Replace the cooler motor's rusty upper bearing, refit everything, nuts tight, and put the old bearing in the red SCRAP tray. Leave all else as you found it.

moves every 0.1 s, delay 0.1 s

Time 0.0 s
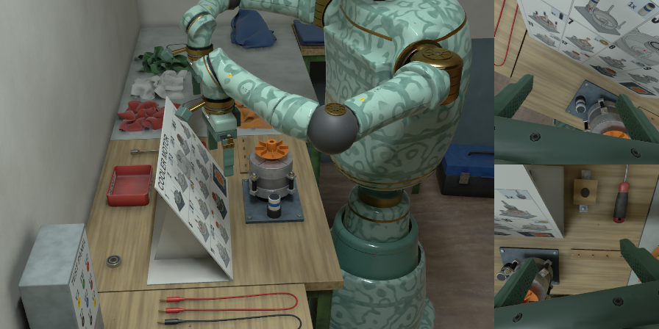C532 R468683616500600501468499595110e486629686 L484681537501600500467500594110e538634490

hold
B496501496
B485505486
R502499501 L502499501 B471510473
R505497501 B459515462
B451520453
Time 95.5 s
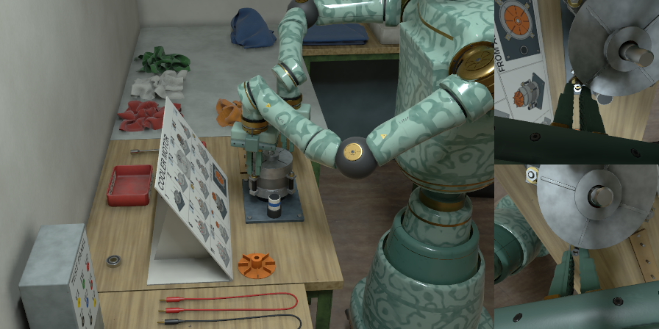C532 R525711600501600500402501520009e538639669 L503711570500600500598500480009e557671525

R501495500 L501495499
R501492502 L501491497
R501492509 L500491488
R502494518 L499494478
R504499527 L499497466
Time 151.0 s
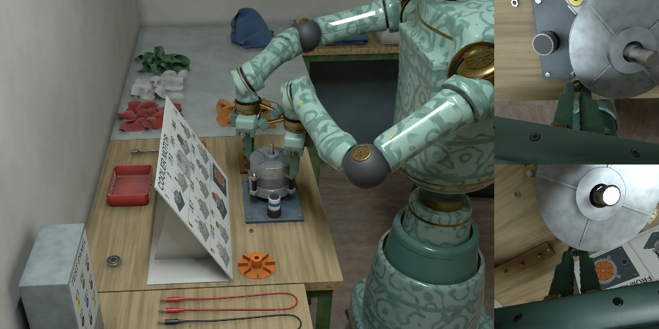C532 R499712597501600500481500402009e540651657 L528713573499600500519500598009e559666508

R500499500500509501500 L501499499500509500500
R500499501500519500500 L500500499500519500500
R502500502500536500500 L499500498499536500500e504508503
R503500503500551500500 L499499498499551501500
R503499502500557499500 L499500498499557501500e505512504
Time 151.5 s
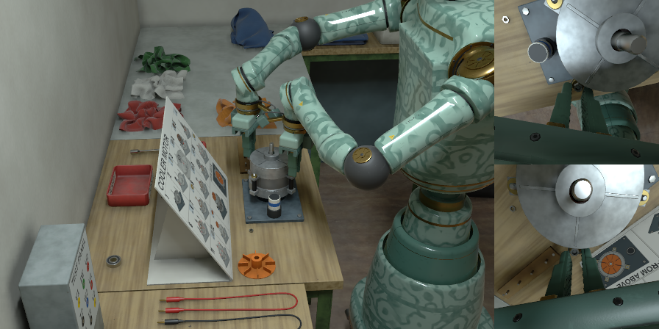C532 R499712597500600500460500409014e539650658 L528713572500600500540500592014e560668509

R503499502500554499500e497489502 L498500498499554500500
R502500501500533500500 L498499499500533500500
R501499500500511500500 L500499500500511500500
hold
hold
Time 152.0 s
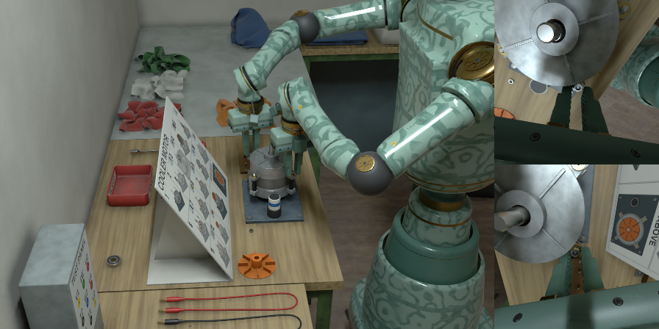C532 R500712598500600500405500468014e539646660 L527713572500600500595500532014e562672510

R499500500500491500493 L500499501500491501493
R499500500500480500500 L501499501500480500500
R499499499500464500500 L502500501500464500500
R497499498500449501500 L503500502501449500500e497492497
R498499498499443501500 L502500502501443500497
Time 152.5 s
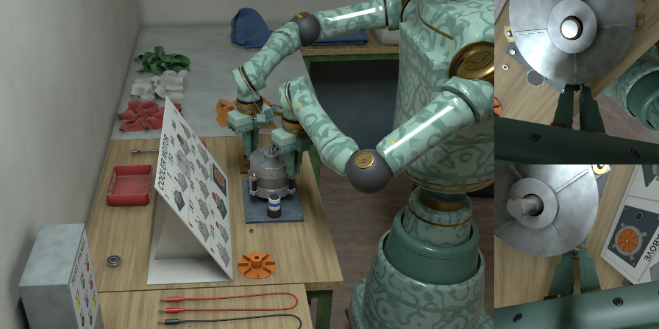C532 R500712598500600500420501440009e539648659 L528713572500600500580501560009e561669509

R498499498499446501497 L502500502501446499500
R499499498499467501500 L501500502501467499500
R499499499500489500500 L501500500500489500500
R499499500
hold
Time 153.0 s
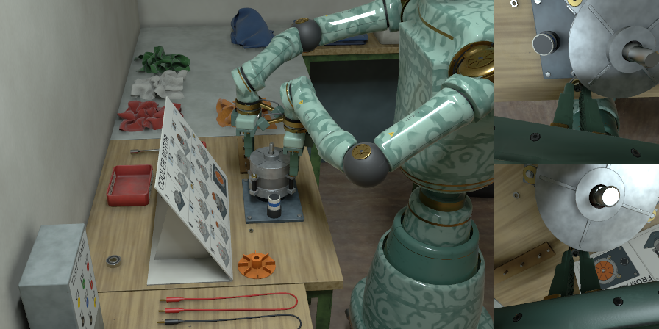C532 R500712597501600500481500402009e540651657 L528712573499600500519500598009e559665508

R499499500500502501505 L501500500500502500505
R499499501500509501500 L501500500500509500500e502505501
R501499501500519500500 L500499499500518500500
R502499502500536500500 L499499498499535500500
R502500502500551500500 L499499498499551500500e504510503
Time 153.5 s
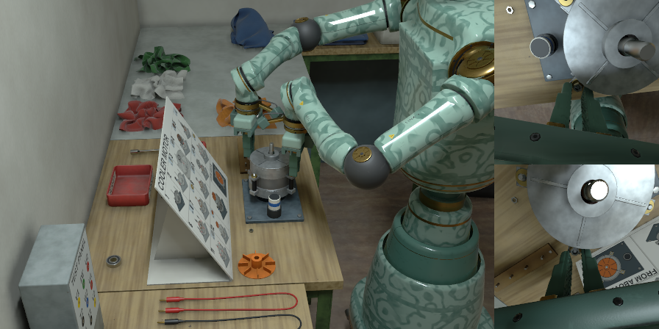C532 R499712597500600500467500406014e539650658 L528713573499600500533500594014e560667508

R503500502500557499500 L499500498499557500500
R503499502501554499500e498488503 L498500498499554501500e505511504
R502499501501534500500 L498499499500534501500
R501499500500511500500 L500499500500511500500
hold
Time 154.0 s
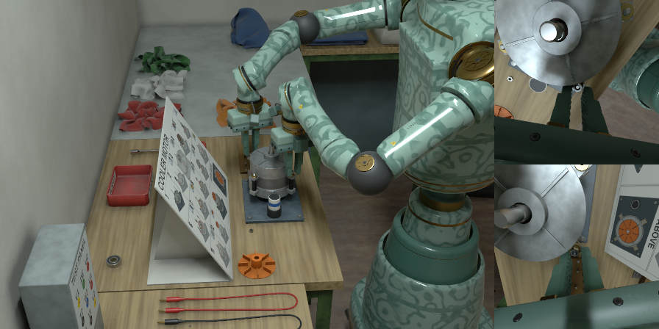C532 R500712598500600500406500467014e538646659 L527712572500600500594500533014e562672510

hold
R500500500500491500493 L501500500500491500493
R500500500500480500500 L501500501500480500500
R498500499499464501500 L502500501500464500500
R498500498499450501500 L502500502501450500500e497493497
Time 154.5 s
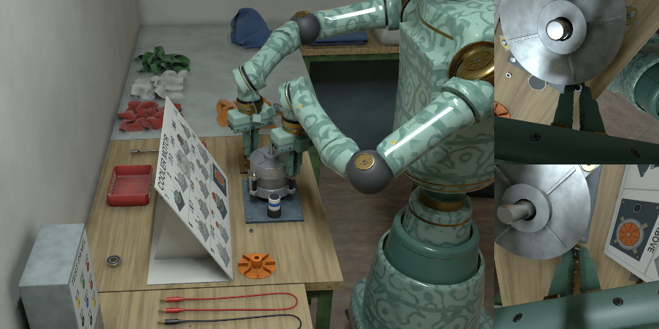C532 R500712598500600500411500454009e539647659 L527713572500600500589500546009e561670510

R498499497500443501497 L502500503501443500497
R499499497500446501500 L502500503501446500500
R499499498499467500500 L501500502501467500500
R500500499499489500500 L500500500500489499500
L500500500500498499500
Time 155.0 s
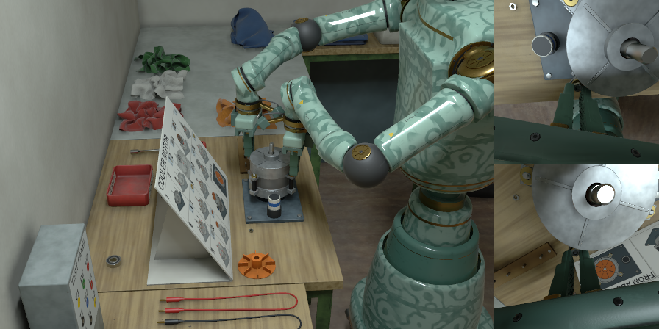C532 R499712597500600500479500402009e540651657 L528712573499600500521500598009e559665508

hold
hold
hold
R500500501500508500505 L500500499500509501505e503506501
R500500501500519500500 L500500499500520501500
R501499501501536500500 L500500499500536500500
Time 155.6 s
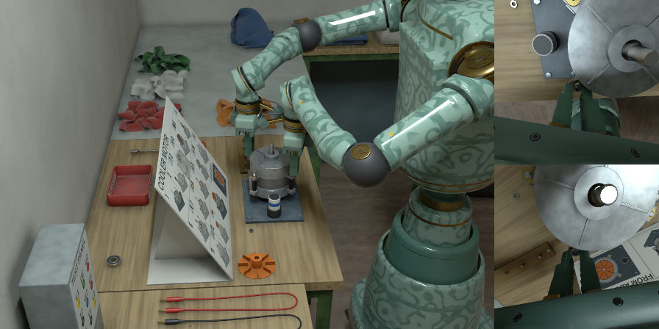C532 R499712597500600500475500403014e540651658 L528712573500600500525500597014e560666508

R502499502501551500500 L499499498500550500500e504509502
R503500503500557499500 L498499498499557500500
R503499502500554499500e498489504 L498499498499554501500e505511505
R502499501500534500500 L499500499500533501500
L500500500500511500500
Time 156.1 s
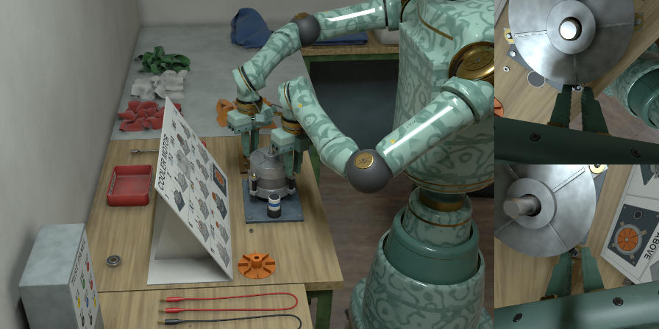C532 R500712598500600500409500458014e539647659 L527712572500600500591500541014e562671510

hold
hold
R501500500500492500493 L501499500500492501493
R500499500500481500500 L502499500500481500500
R499499499500464500500 L502499501500464500500
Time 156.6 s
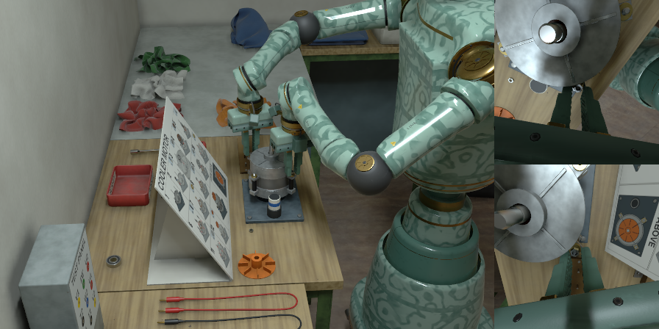C532 R500712598500600500407500463012e539647660 L527713572500600500593500537009e562671510

R498499499500449500500 L503499502500449500500e496491496
R498499498500443501500 L503499502501443500497
R498499498499446501497 L502499502501446500500
R499499499499466501500 L502499501501466499500
L501499500500488499500
